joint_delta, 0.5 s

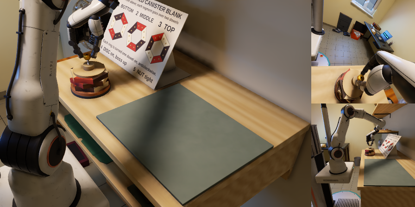R joints -36 17 89 1 107 -147, 382 378 145, -1 -1 -100, -80 59 0, 11, tips 22 43 176, 22 88 178, 9 64 89, -14 61 80, -31 60 72. Torso joints 428. Base. Camera -53 -600 661, 50 65 -57, 80 -60 2

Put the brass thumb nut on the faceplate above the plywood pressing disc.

R500505508507485500489t500509498i502490497m500500500r500500500l501500500 B500500500
